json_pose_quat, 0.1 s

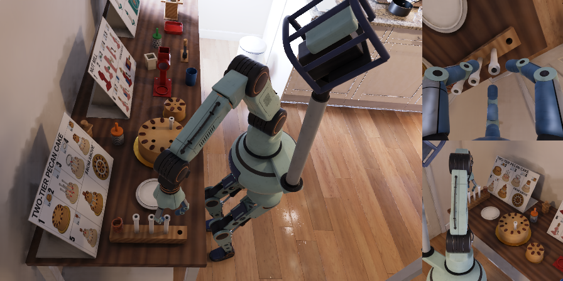R 413 304 175, 0 -1 -100, -26 97 -1, 46, tips 0 -31 146, 27 15 146, -27 16 146. Base. Camera 545 846 1181, -26 -61 -75, -96 24 14
{"arm": {"position": [0.413, 0.304, 0.175], "rotation": [0.003, 0.129, -0.992, 0.007], "gripper": 0.046, "thumb": [0.000, -0.031, 0.146], "index": [0.027, 0.015, 0.146], "middle": [-0.027, 0.016, 0.146]}, "base": [0.000, 0.000, 0.000]}

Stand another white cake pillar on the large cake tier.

{"arm": {"position": [0.415, 0.312, 0.175], "rotation": [0.001, 0.129, -0.992, 0.004], "thumb": [0.000, -0.032, 0.146], "middle": [-0.027, 0.016, 0.147]}}
